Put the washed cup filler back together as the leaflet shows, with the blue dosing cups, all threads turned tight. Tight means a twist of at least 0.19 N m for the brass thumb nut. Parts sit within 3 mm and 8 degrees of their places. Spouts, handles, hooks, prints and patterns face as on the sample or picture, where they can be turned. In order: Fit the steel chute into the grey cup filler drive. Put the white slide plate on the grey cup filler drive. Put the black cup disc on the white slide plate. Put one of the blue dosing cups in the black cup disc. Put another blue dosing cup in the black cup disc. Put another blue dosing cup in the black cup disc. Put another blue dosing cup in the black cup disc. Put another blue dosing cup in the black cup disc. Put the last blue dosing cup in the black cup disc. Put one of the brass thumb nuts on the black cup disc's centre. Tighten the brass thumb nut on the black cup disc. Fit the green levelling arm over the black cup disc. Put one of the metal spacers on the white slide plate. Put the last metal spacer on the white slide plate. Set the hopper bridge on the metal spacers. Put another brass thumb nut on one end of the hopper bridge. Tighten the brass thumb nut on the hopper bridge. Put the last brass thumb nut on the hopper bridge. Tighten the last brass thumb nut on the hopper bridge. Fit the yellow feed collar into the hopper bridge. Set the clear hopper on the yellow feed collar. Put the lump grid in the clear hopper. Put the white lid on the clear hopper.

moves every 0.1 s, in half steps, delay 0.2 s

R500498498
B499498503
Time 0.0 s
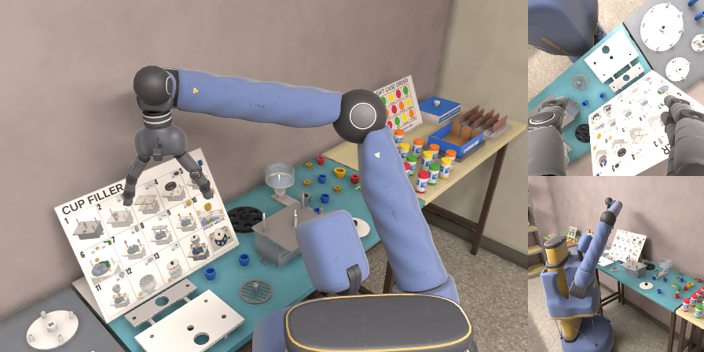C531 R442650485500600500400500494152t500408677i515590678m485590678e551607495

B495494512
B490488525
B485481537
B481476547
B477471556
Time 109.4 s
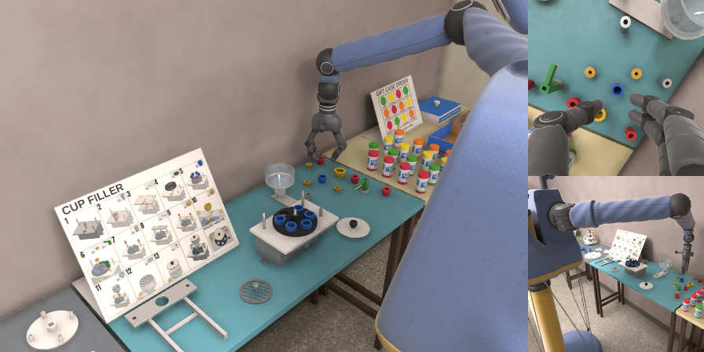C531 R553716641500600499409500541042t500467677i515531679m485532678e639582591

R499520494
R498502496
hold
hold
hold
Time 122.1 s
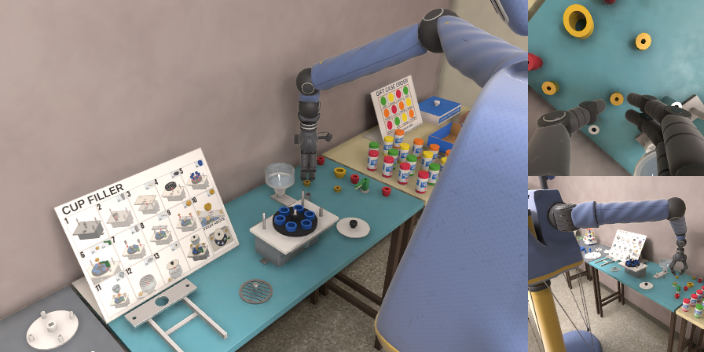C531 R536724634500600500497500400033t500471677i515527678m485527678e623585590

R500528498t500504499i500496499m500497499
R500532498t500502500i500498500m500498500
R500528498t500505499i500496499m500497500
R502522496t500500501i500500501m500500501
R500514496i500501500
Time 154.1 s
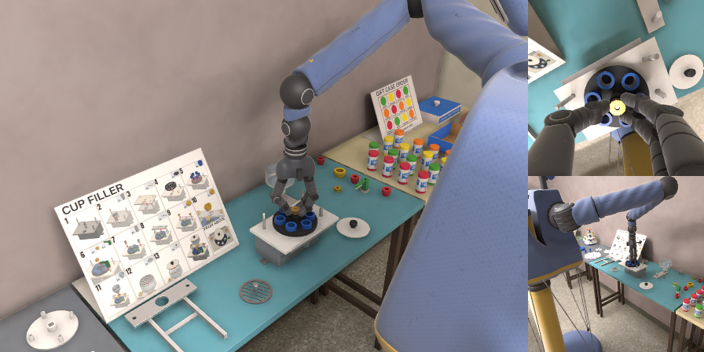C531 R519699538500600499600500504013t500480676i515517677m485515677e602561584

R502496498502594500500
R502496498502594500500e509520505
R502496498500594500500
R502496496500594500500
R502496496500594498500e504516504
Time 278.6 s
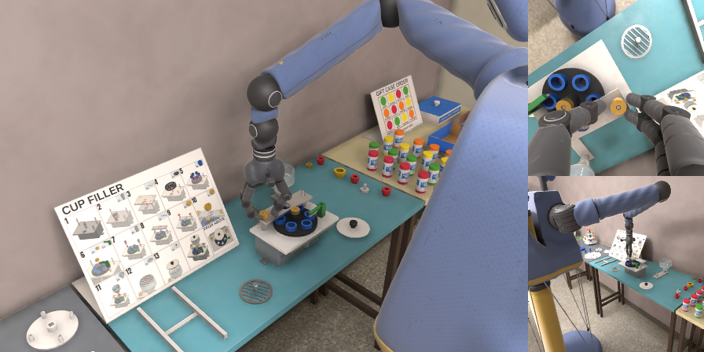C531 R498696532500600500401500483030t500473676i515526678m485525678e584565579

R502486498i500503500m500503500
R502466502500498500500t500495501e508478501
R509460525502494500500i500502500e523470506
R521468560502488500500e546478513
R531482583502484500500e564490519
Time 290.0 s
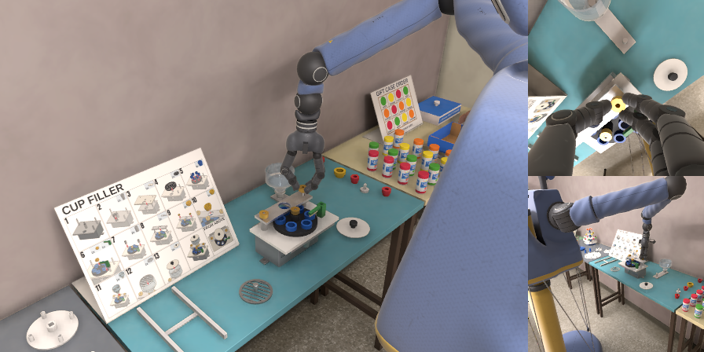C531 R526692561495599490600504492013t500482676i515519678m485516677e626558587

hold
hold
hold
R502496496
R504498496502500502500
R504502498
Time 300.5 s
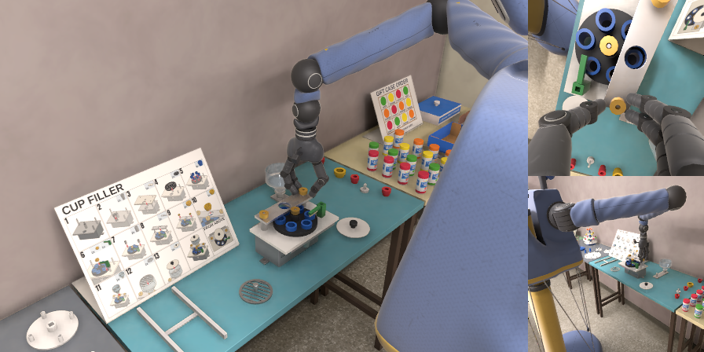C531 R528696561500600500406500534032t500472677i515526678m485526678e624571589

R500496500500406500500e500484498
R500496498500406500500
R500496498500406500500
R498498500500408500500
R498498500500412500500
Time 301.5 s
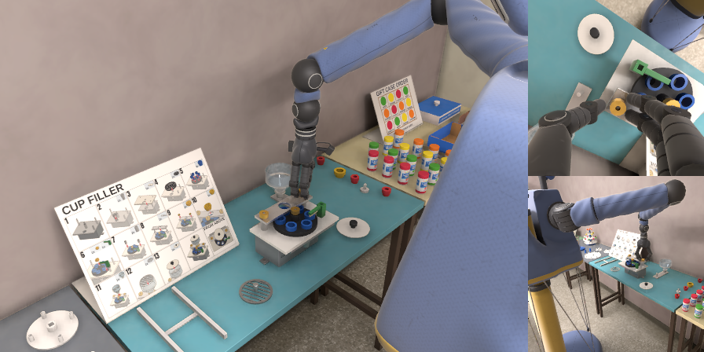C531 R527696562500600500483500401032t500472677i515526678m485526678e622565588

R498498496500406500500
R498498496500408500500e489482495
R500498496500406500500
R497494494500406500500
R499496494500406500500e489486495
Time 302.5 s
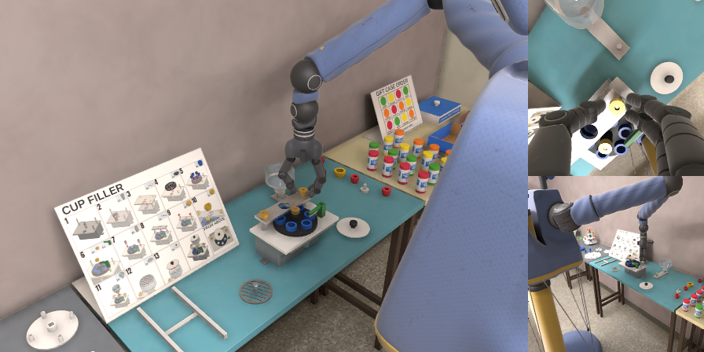C531 R527696561500600500600500506032t500472677i515526678m485526678e616554585

R501498494500402500500t500504499i500498500m500498500e491480493
R501496494500402500500t500506499i500496500m500496500
R502496496500404500500t500506500e493478493
R504498496498402500500t500504500i500496500m500496500
R502496496498400500500t500501500i500496500m500496500
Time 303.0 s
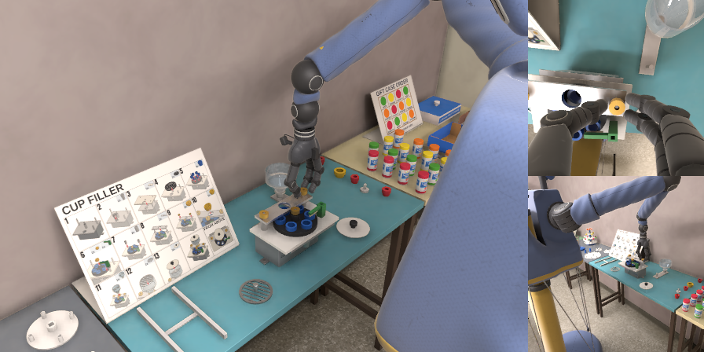C531 R527696561500600500555500584024t500477676i515523678m485523678e613547583

R502496498500428500500t500499500i500496500m500496500e489484493
R500498498502468500500i500496500m500496500
Ri500496500m500496500
R500496498500500500500i500496500m500496500
Ri500501500m500496500
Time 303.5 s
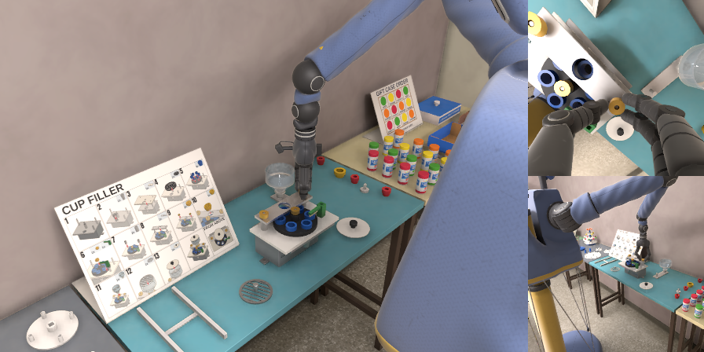C531 R527696561500600500506500600019t500477677i515518678m485518678e611543581

Rt500503499i500498499m500499499
R499498494500526500500t500508497i500495498m500496498e520538516
R499498494500564500500t500511496i500492497m500494497e531556523
R500498498500588500500m500491497
R500498498500596500500t500509497i500492497
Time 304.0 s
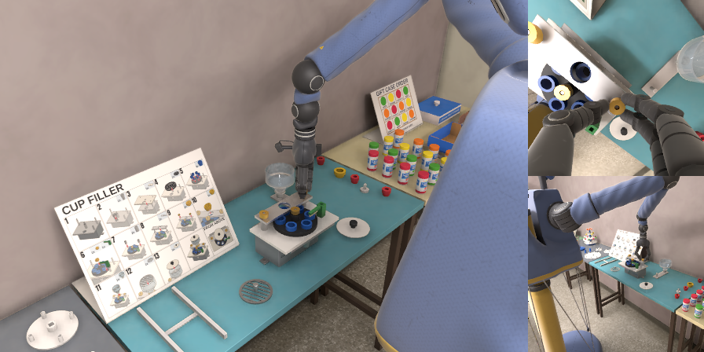C531 R527696560500600500528500596016t500479676i515517678m485517678e614549584

R498498498500598500500t500510496i500491497m500491497
R498498498502598500500i500492497e507524507
R498496498502598500500t500510497
R498498498500598500500
R500498500500598500500e511524507
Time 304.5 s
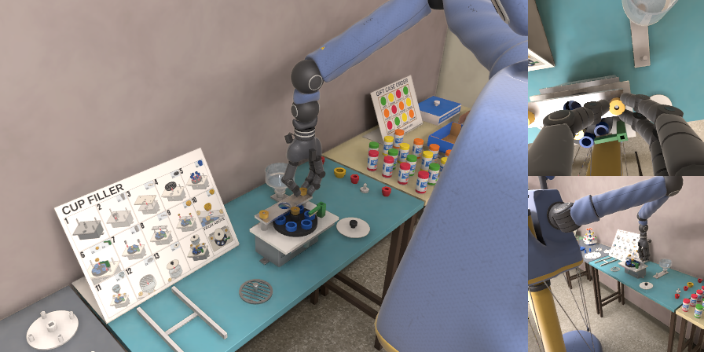C531 R527696561500600500594500535014t500479676i515516677m485516677e617556586

R500498500500596500500
R500498500502594500500
R500498500502594500500e507522505
R500498500500594500500
R500498500500594500500e511520505
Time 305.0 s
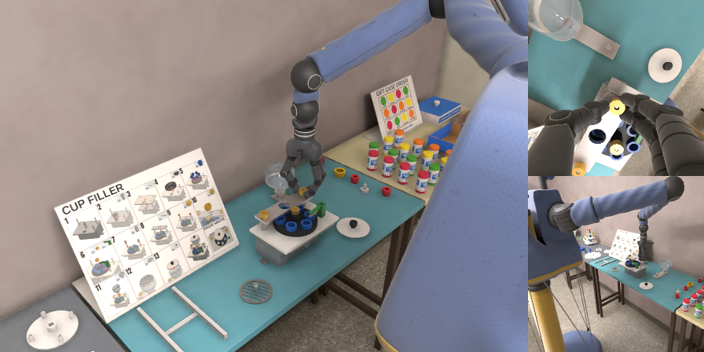C531 R527696561500600500585500447014t500479676i515516677m485516677e620562587

R502498500502594500500
R502498500502594500500
R502498500500594500500e513518505
R502498500500592500500e504506502
R502498498502590500500e500500500
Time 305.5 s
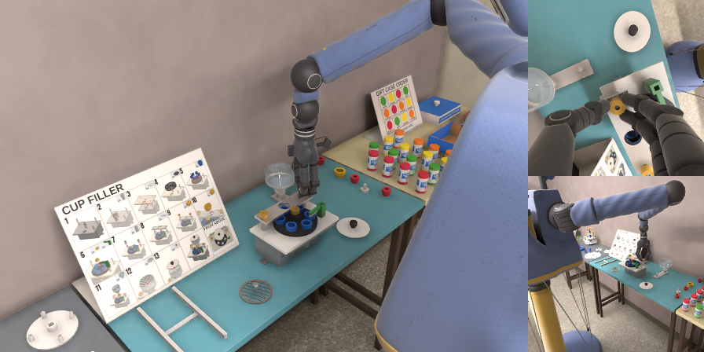C531 R527696562500600500512500401014t500480676i515517677m485517678e622567589

R502498498502588500500
R504498498500590500500e508518503
R504498498500592500500
R504498498500594500500e504518502
R504498498500592500500
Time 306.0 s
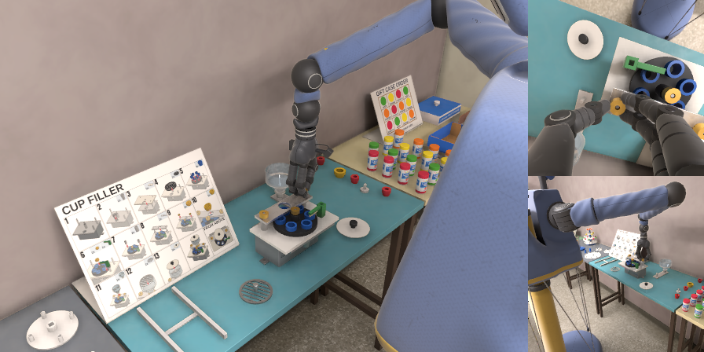C531 R527696561500600500433500426014t500480676i515517677m485517678e624569589

R502498496502594500500
R502498496502594500500e502516502
R502498496500594500500
R502498496500594500500
R502498496500594500500t500506498i500494498m500493497e502520502
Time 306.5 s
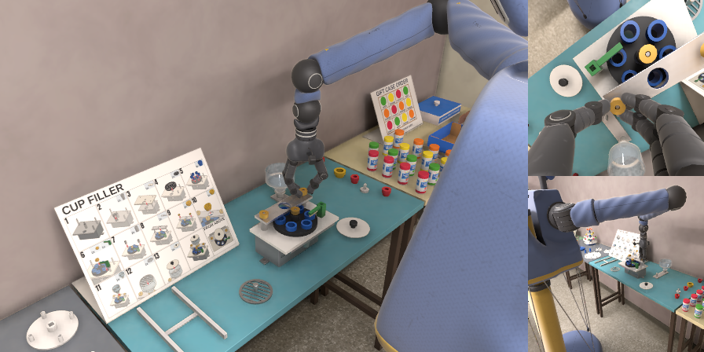C531 R528696561499600500400499506014t500480676i515517677m485517678e625573590

R502498496500594500500t500502499i500498499m500498499
R500496496500590500500t500499500i500501500m500501500e504516502
R502496496500558500500t500498500i500502500m500502500
Rt500497500i500503500m500503500
Rt500496500i500505500m500505500
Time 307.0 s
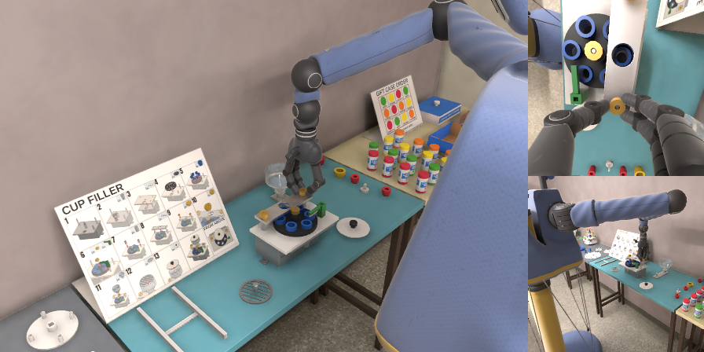C531 R528696561499600500433500575018t500478676i515519678m485518678e626577590

R500498498500500498500t500495500i500507500m500508500
Ri500508500m500506500
Ri500505500
R500496496502496500500i500501500
R502496496500464500500
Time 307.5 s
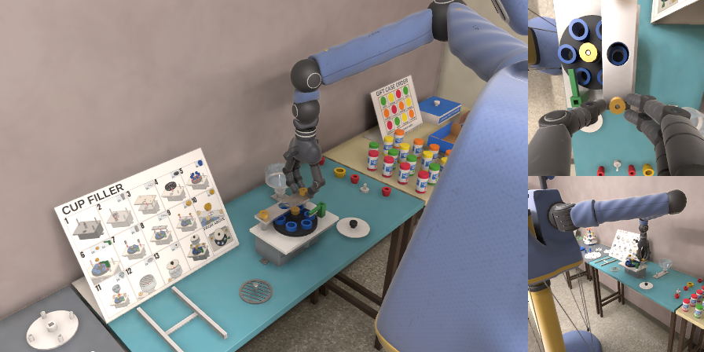C531 R528696561500600500435500576031t500473676i515527678m485526678e625577590

R502496498500426500500e504490500
R500496500500410500500
R500496498500408500500t500499500e498486498
R500498498500406500500
R500498500500404500500e498488498
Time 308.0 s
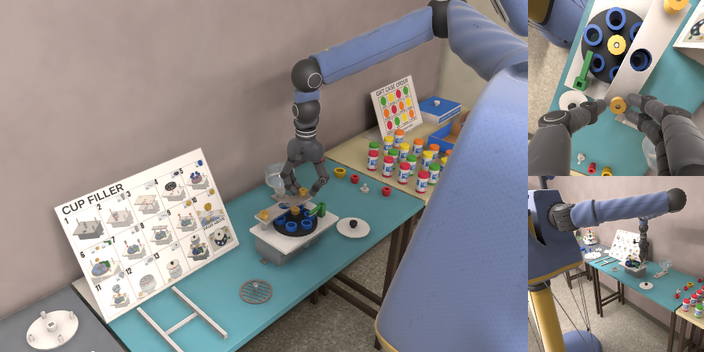C531 R528696561500600500402500522031t500473676i515527678m485526678e625574590

R500498500500404500500
R498496498500406500500e498486498
R500496498500406500500
R498496498500406500500e498486498
R498498498500406500500
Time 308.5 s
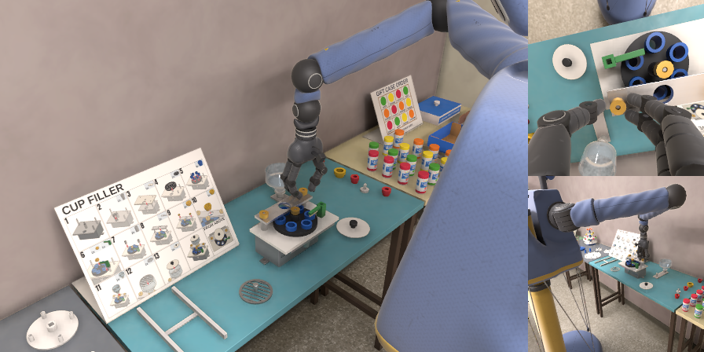C531 R528696562500600500422500437032t500472676i515527678m485526678e624570589

R498498498500404500500e494484497
R498496498500406500500
R498496498500406500500
R500496496500406500500e494486497
R498496496500406500500
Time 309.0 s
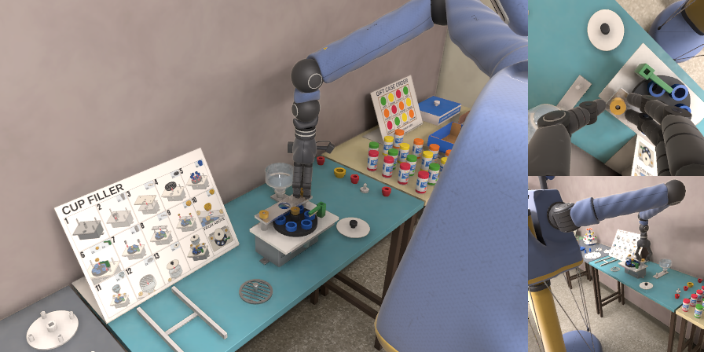C531 R527696562500600500501500400032t500472676i515527678m485526678e622565588

R498496496500406500500e489482495
R500498496500404500500
R500498496500406500500
R498496496500406500500e489484495
R500496496500406500500
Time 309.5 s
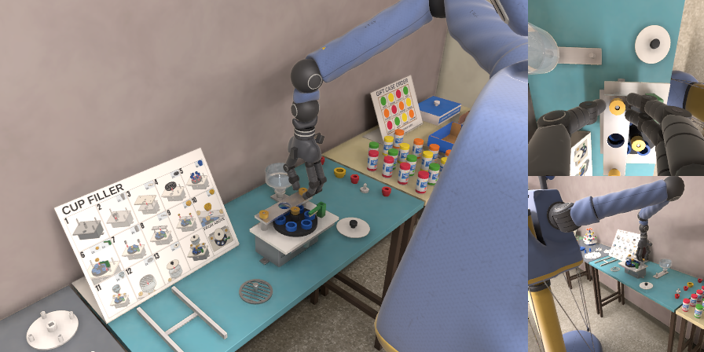C531 R527696561500600500579500439032t500472676i515527678m485526678e620560587

R499496494500406500500e491482495
R499498494500406500500
R500496496500406500500e491482495
R502498496500406500500
R502496496500406500500
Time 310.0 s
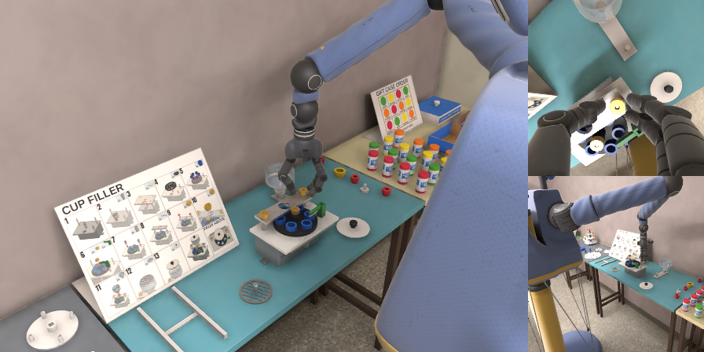C531 R527696561500600500597500524032t500472676i515527678m485526678e616554585

R502498496500406500500t500504500i500496500m500496500e491480493
R500496496500408500500
R502496496500406500500t500504500m500496500
R502498496500406500500t500504500i500496500m500496500e491482493
R504498496500414500500t500504500m500496500
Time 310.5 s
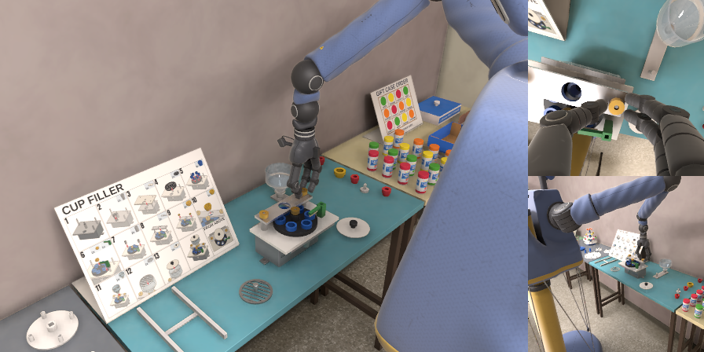C531 R527696561500600500542500591025t500476676i515523678m485523678e614548583

R502496496500448500500t500504500i500496500m500496500
Rt500501500i500496500m500496500
R500498498t500499500m500496500
Ri500501500m500496500
R500498496500510500500m500499500e507516507
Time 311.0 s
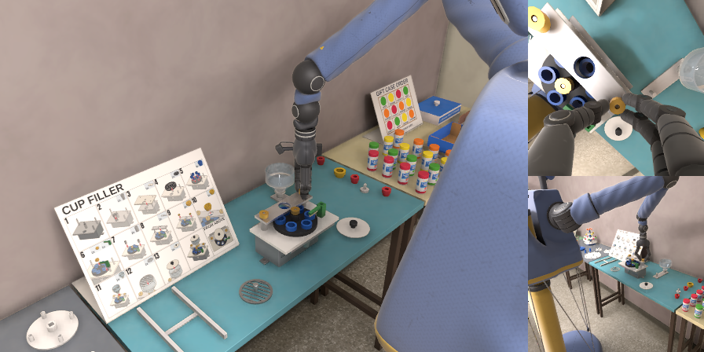C531 R527696560500600500502500600018t500478677i515519678m485518678e612545582

R500498496500544500500t500510497i500493498m500494498e522546518
R500498498500578500500t500517494i500487496m500488495
R498498498500592500500t500518493i500486495m500486494
R498496498502594500500t500521491i500485494m500484493
R498496498502594500500t500524489i500483493m500483492e509524507
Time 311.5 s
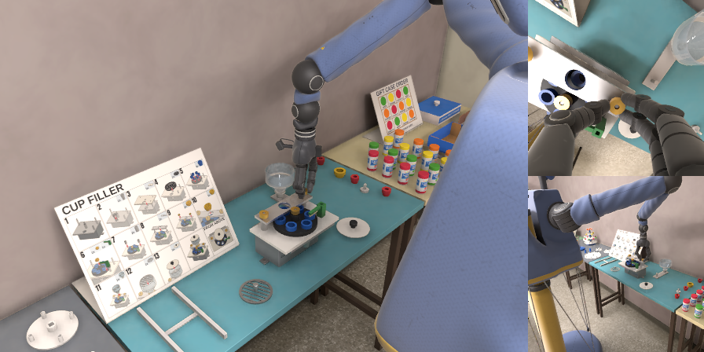C531 R527696561500600500550500587014t500480676i515517677m485515677e616553585

R498496500500596500500t500526487i500481492m500481491
R498496500500596500500
R500496500502596500500m500480491e509522507
R500496500502594500500
R500496500500592500500e509522505
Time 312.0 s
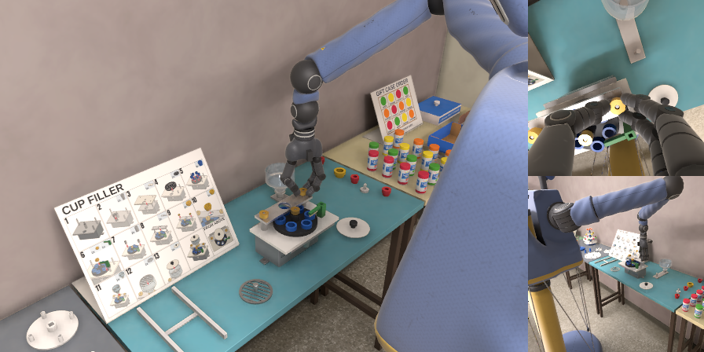C531 R527696561500600500599500514013t500481676i515516677m485515677e619559587

R500496502500594500500
R502496502502596500500e511520505
R502496502502594500500
R502496500502594500500e511518505
R504496500502594500500
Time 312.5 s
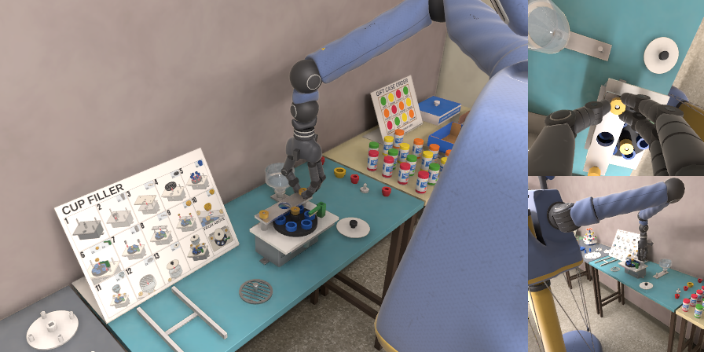C531 R527696561500600500573500432012t500481675i515517677m485515677e621565588

R504496500500592500500
R504496500500590500500e506504501
R504496500502590500500e502494500
R504496498502592500500
R504496498502592500500e513518505
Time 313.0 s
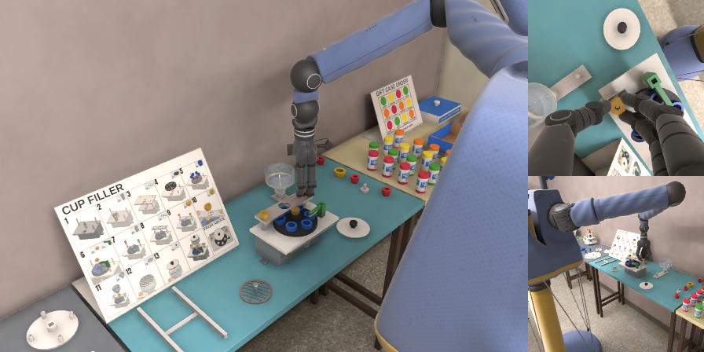C531 R527696562500600500495500400012t500481675i515517677m485516677e622567589

R504496498500594500500
R504496496500596500500e508518503
R504496496502594500500
R504496496502594500500e504514502
R504494496500594500500
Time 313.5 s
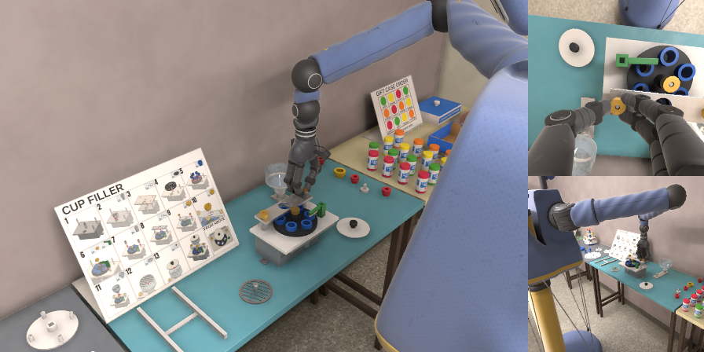C531 R527696562499600500419499442012t500481675i515517677m485515677e624572590

R502494496500594498500
R501496494500596498500e500518502
R501494494502594500500
R501494494502594500500t500515493i500488495m500488495e504514502
R499494494500594500500t500503499i500498499m500498499
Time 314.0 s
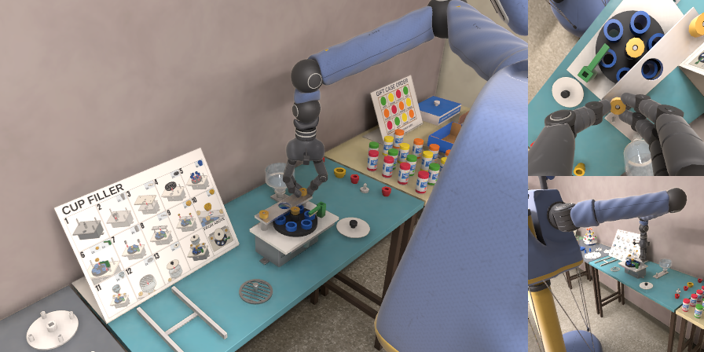C531 R528696561500600500404500528012t500481675i515517677m485515677e626576590

R500494496500586500500t500499500i500501500m500501500e500512500
R500494496500550500500t500498500i500502500m500502500
R500494496500516500500t500497500i500503500m500503500
Rt500494500i500506500m500508500
Rt500494500i500507500m500509500
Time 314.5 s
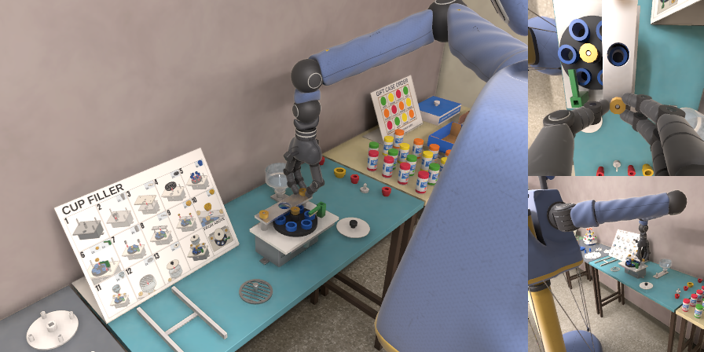C531 R528696561499600500435500576019t500478676i515520678m485519678e626578590

Rm500506500
R502498498500490500500
R502498498500456500500t500499500i500501500
R502498498500422500500
R500496498500406500500e498484498
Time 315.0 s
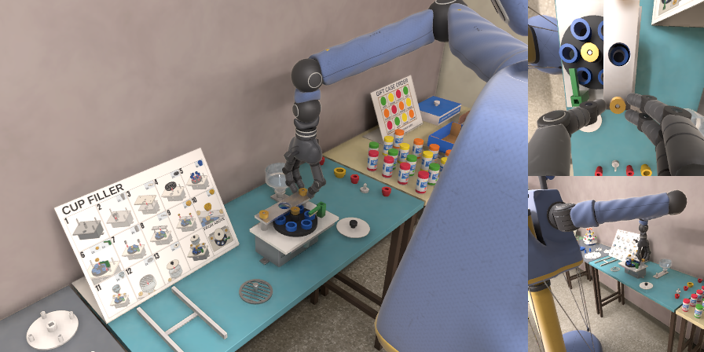C531 R528696561499600500425500566032t500472676i515527678m485526678e626577590

R500496500500404500500
R500496498500406500500t500500501
R500498498500406500500e496490498
R498496500500404500500
R498496500500404500500e492484497
